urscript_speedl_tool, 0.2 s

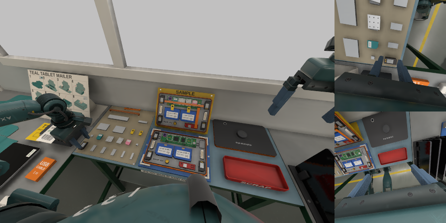R 324 208 214, 0 100 0, 98 0 -21, 110. L -372 466 304, 0 100 0, -28 0 -96, 39. Base. Head 12 43. Camera 1266, 0 69 73, 100 0 0

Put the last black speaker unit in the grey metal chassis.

speedl(in_tool([0.000, 0.000, 0.000, 0.00, 0.00, 0.00]), a=5) # right
rq_move(0) # right
speedl(in_tool([-0.033, 0.014, 0.005, 0.00, 0.00, -0.16]), a=5) # left
rq_move(143) # left
set_base([0.000, 0.000, 0.00])
set_head([0.00, 0.00])
